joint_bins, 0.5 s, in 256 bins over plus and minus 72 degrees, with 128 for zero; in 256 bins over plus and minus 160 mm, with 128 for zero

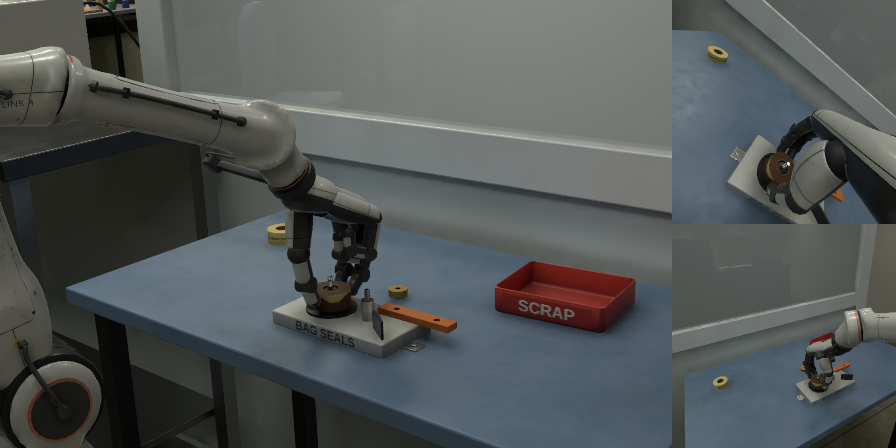R joints 6 -18 128 0 38 -25, 519 -6 55, 0 -1 -100, 100 6 0, 50, tips 22 31 176, 34 102 178, 9 102 177, -14 58 83, -30 58 75. Torso joints 285. Base. Camera -379 -959 569, 66 69 -30, 71 -70 -5

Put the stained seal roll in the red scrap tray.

130 129 112 118 146 130 65 128 128 128 128 128 128 128 128 128 128 130 127 128 128 127 128 128 128 128
